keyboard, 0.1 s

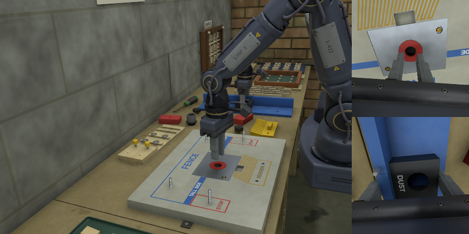R 290 476 1387, 0 100 0, -39 0 -92, 88. L 97 436 836, 0 100 0, -61 0 -79, 22. Base. Camera 503, -2 35 94, 100 6 0

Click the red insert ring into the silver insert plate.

R> x10 L> d1 r3 w1
